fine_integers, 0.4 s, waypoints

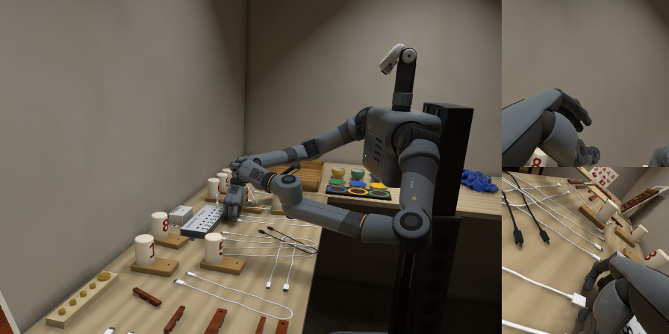R 623 -75 8, 0 -1 -100, 32 95 -1, 15, tips 17 24 108, 26 68 109, 6 43 75, -13 41 67. L 593 100 257, 32 -87 -36, -82 -7 -57, 34, tips 17 -22 124, 26 -72 124, 6 -72 125, -13 -40 67. Base. Camera 574 1329 607, 0 -97 -26, -100 0 3
62314,-7479,795,5101,30956,-129,1467,1688,2442,10760,2586,6769,10882,560,4349,7498,-1312,4054,6710,59345,9976,25728,14028,-19025,15498,3396,1695,-2167,12367,2581,-7194,12436,560,-7234,12479,-1312,-4044,6677,0,0,0

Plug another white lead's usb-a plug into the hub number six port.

62264,-7441,-291,5099,30959,-128,1496,1678,2435,10759,2574,6827,10887,560,4391,7501,-1314,4054,6721,59323,9985,25735,14028,-19026,15498,3356,1696,-2186,12412,2578,-7216,12485,560,-7188,12434,-1323,-4053,6627,0,0,-1
